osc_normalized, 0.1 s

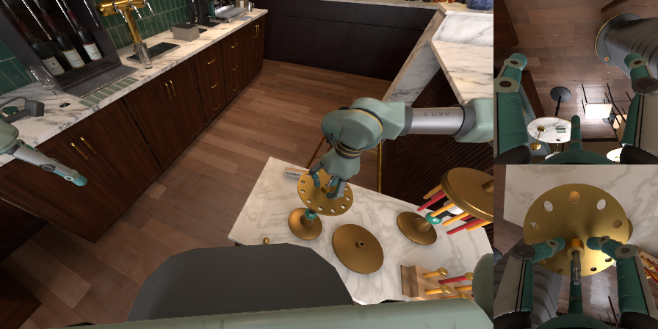R 398 -267 289, -3 0 -100, -51 -86 2, 37, tips 0 -27 147, 23 14 146, -23 13 147. L 334 400 460, 0 0 -100, 0 -100 0, 142, tips 0 82 147, 71 -41 147, -71 -41 147. Base. Camera 102 -4 760, 64 -4 -76, -6 -100 0

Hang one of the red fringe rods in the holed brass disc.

[0.001, 0.005, 0.093, 0.000, 0.000, 0.000, 0.46, 0.000, 0.000, 0.000, 0.000, 0.000, 0.000, 0.000, 0.000, 0.000, 0.000, 0.000, 0.000, 0.000, 0.000, 0.000, -1.00, 0.000, 0.000, 0.000, 0.000, 0.000, 0.000, 0.000, 0.000, 0.000, 0.000, 0.000, 0.000]
